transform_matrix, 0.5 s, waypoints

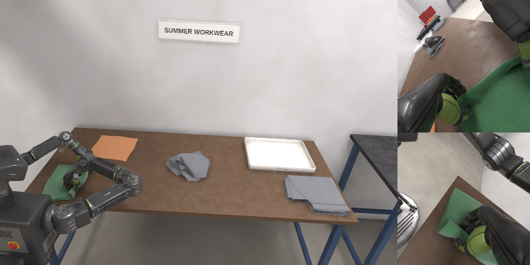R 383 -63 33, 0 0 -100, 3 100 0, 22, tips 16 29 124, 21 66 125, 4 66 125, -13 64 122, -28 65 109. L 573 -61 33, 0 -1 -100, 3 100 -1, 25, tips 13 -26 124, 21 -64 125, 4 -67 126, -12 -65 121, -27 -67 109. Base. Camera -759 -790 1154, 85 5 -52, 8 -100 5
right matrix: -1.000 0.026 0.002 0.383 0.026 1.000 0.003 -0.063 -0.002 0.003 -1.000 0.033; gripper: 0.022; thumb: 0.016 0.029 0.124; index: 0.021 0.066 0.125; middle: 0.004 0.066 0.125; ring: -0.013 0.064 0.122; little: -0.028 0.065 0.109
left matrix: -1.000 0.029 0.001 0.573 0.029 1.000 -0.008 -0.061 -0.001 -0.008 -1.000 0.033; gripper: 0.025; thumb: 0.013 -0.026 0.124; index: 0.021 -0.064 0.125; middle: 0.004 -0.067 0.126; ring: -0.012 -0.065 0.121; little: -0.027 -0.067 0.109
base: 0.000 0.000 0.000

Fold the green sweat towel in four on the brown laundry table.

right matrix: -1.000 0.025 0.002 0.383 0.025 1.000 0.001 -0.068 -0.002 0.001 -1.000 0.038; gripper: 0.038; thumb: 0.015 0.020 0.124; index: 0.021 0.073 0.125; middle: 0.004 0.073 0.125; ring: -0.013 0.074 0.122; little: -0.027 0.076 0.109
left matrix: -1.000 0.028 0.001 0.573 0.028 1.000 -0.009 -0.067 -0.001 -0.009 -1.000 0.037; gripper: 0.038; thumb: 0.015 -0.020 0.124; index: 0.021 -0.074 0.125; middle: 0.004 -0.074 0.125; ring: -0.012 -0.074 0.121; little: -0.028 -0.076 0.109
